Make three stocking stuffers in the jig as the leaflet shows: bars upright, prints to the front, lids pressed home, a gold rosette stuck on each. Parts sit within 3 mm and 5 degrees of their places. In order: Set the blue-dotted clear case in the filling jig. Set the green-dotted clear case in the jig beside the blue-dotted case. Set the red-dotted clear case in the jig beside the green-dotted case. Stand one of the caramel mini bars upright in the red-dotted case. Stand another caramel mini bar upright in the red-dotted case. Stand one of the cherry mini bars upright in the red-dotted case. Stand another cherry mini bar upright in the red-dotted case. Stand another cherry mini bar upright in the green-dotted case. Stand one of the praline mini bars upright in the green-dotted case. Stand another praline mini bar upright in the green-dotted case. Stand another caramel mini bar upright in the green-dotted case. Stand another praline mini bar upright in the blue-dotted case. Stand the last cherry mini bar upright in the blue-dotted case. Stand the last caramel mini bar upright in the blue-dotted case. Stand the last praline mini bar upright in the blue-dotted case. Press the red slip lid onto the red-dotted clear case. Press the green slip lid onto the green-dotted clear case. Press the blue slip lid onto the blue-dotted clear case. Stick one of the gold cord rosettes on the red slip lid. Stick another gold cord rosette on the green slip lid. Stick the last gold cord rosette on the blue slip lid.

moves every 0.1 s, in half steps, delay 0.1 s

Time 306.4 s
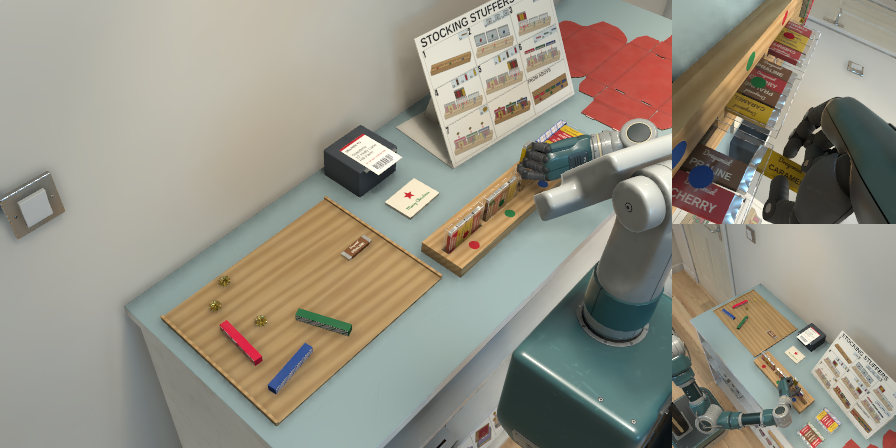C547 R591759540432534565431501427010t518529607i518563608m507545565r490542558l479541553e644759450

R500468496
R499480497
hold
hold
hold
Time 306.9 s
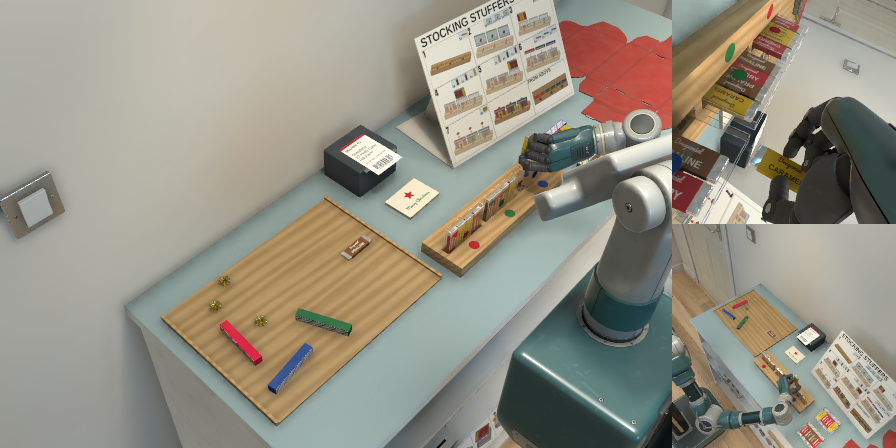C547 R590754540432534565431501427010t518529607i518563608m507545565r490542558l479541553e645757452

hold
R489488489496504494500
R477480477489508489500
R453480456484514482500
R433490439478518480500
R416498423474522478500e518500479
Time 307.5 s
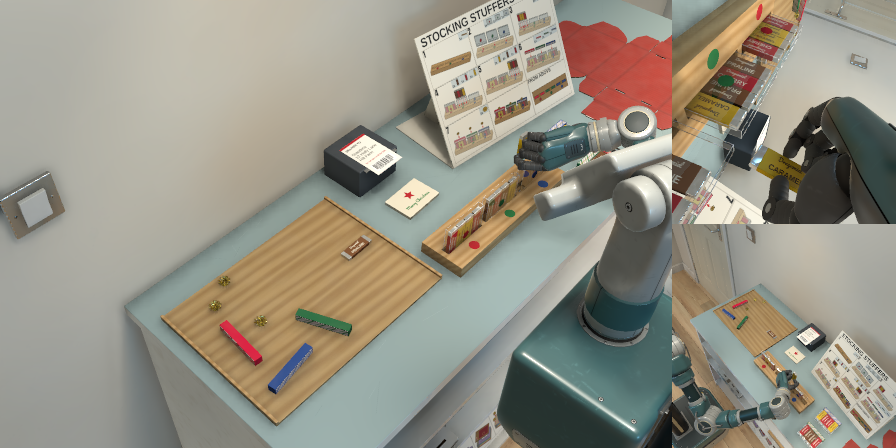C547 R586752536438543566428502431010t518529607i518563608m507545565r490542558l479541553e647757450

R408502415472524479500
R404504413469522480500
R402504413467522480500t500504498i501494498m500500499l500501499
R403506415465520481500t500505497m500500498r500501499
R403508415461518479500i501493497e466482559
